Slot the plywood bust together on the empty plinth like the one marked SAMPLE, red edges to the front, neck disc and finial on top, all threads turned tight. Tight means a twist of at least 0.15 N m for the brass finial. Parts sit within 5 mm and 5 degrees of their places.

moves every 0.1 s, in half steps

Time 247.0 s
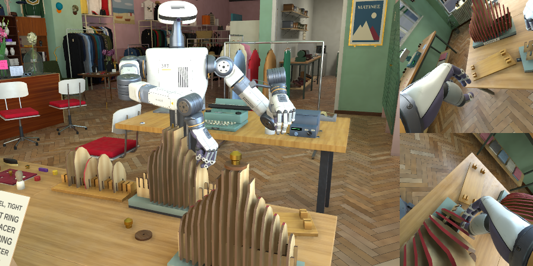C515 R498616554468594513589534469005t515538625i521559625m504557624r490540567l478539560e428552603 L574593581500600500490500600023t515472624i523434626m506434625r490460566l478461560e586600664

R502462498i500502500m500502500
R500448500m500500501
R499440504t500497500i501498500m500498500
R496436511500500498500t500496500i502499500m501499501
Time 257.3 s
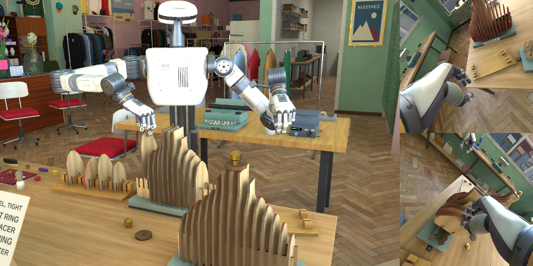C515 R447593577507600500595493469002t515540624i522558625m504557624r490540567l478539560e353548630 L574593581500600500490500600023t515472624i523434626m506434625r490460566l478461560e586599665

R513500494
hold
R502500500
hold
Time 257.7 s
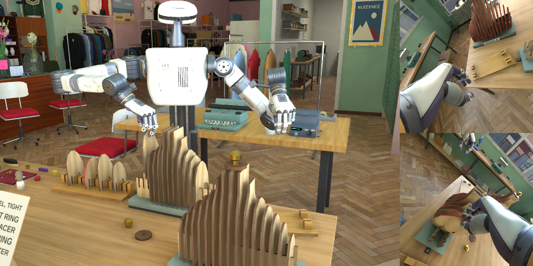C515 R448593577508600500595493468002t515540624i522558625m504557624r490540567l478539560e354549629 L574593581500600500490500600023t515472624i523434626m506434625r490460566l478461560e586599665

hold
hold
R502500500
R504502499500502500500
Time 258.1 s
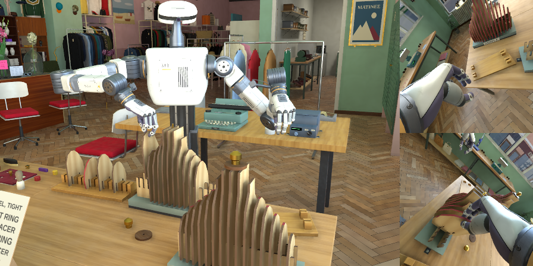C515 R448593577508600500595493468002t515540624i522558625m504557624r490540567l478539560e354549629 L574593581500600500490500600023t515472624i523434626m506434625r490460566l478461560e586599665

R504504499500504500500
R504508499
R502512500
R500512500
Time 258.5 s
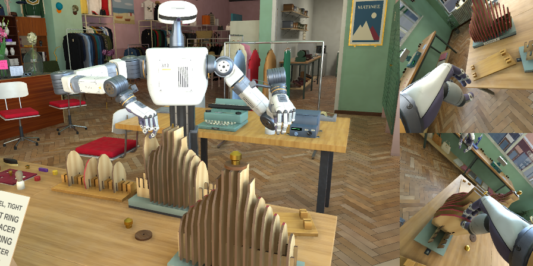C515 R449595576508600500594493467002t515540624i522558625m504557624r490540567l478539560e354549628 L574593581500600500490500600023t515472624i523434626m506434625r490460566l478461560e586599665

R500512500
R500512500
R500512500
R498512500
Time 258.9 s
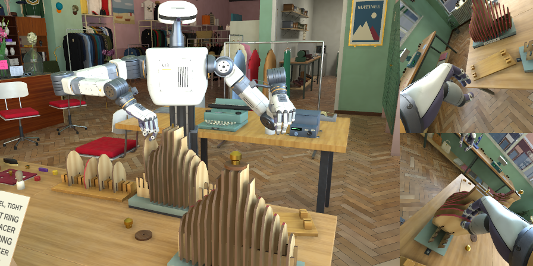C515 R449597576508600500594493467002t515540624i522558625m504557624r490540567l478539560e354550628 L574593581500600500490500600023t515472624i523434626m506434625r490460566l478461560e586599665

R498512502
R498512502
R500512502
R500512500
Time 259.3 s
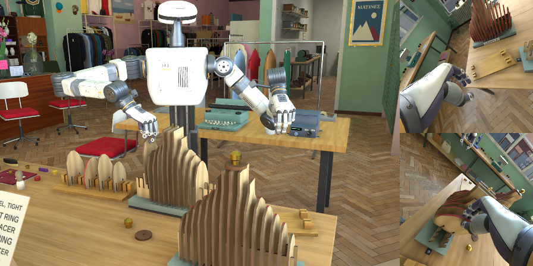C515 R449600577508600500594493467002t515540624i522558625m504557624r490540567l478539560e354552629 L574593581500600500490500600023t515472624i523434626m506434625r490460566l478461560e586599665

R498512500
R498512500
R498512502e498498502
R498512502
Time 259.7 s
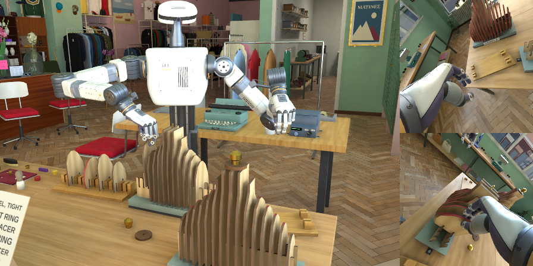C515 R448603577508600500594493467002t515540624i522558625m504557624r490540567l478539560e354552629 L574593581500600500490500600023t515472624i523434626m506434625r490460566l478461560e586599665

R498510502
R500512500
R500512500
R500512500
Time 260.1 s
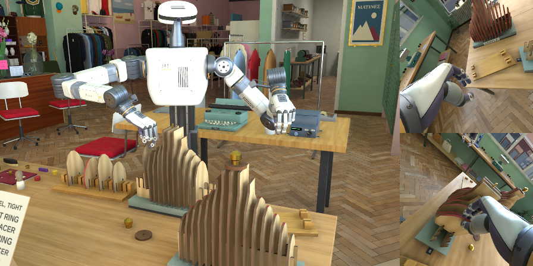C515 R448605577508600500594493467002t515540624i522558625m504557624r490540567l478539560e354553629 L574593581500600500490500600023t515472624i523434626m506434625r490460566l478461560e586599664

R500512500
R500512500
R500512500
R500510500
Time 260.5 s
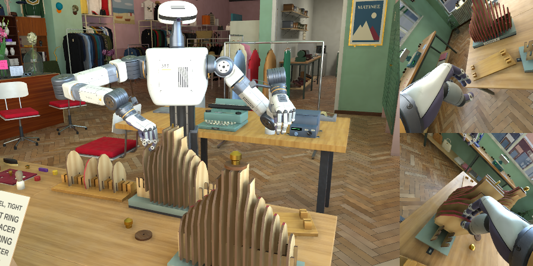C515 R448607577508600500594493467002t515540624i522558625m504557624r490540567l478539560e354554629 L574593581500600500490500600023t515472624i523434626m506434625r490460566l478461560e586599664

hold
hold
hold
R500500500498500498500
R500502502496500491500
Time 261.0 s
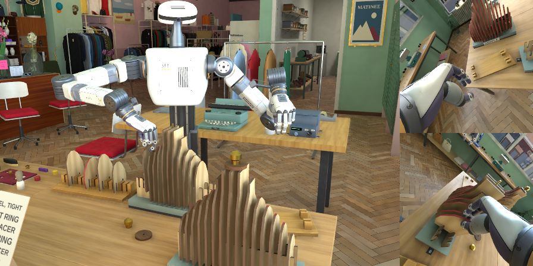C515 R448608577508600499594492467002t515540624i522558625m504556624r490540567l478539560e354555630 L574593581500600500490500600023t515472624i523434626m506434625r490460566l478461560e586599664

R498504502495500483500
R496506501492500476500
R494508501489500470500
R494508501488498467500
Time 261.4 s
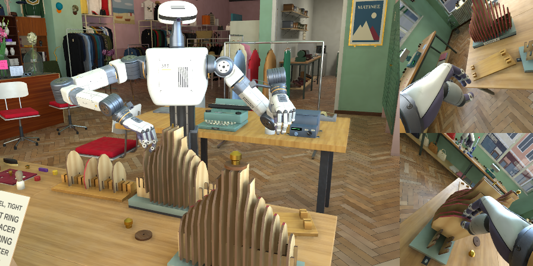C515 R448609577523597494592476468002t515541624i522558625m504557624r490540567l478539560e350560636 L574593581500600500490500600023t515472624i523434626m506434625r490460566l478461560e586599664

R496508501488500467500
R496508501489500470500
R498510502491500472500
R498512500493500480500
